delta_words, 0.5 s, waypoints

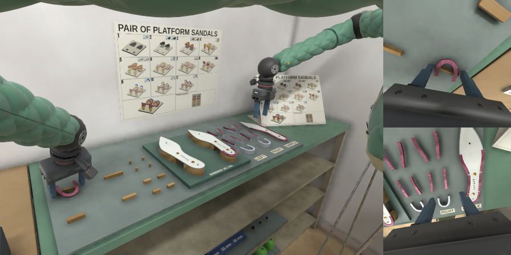R 332 310 969, 0 100 0, 80 0 61, 58. L -338 409 524, -26 93 25, -65 2 -76, 68. Camera 441, 2 37 93, 100 -4 0

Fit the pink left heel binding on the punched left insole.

R right 0 tipaway 0 L right 0 cw 1 close 19
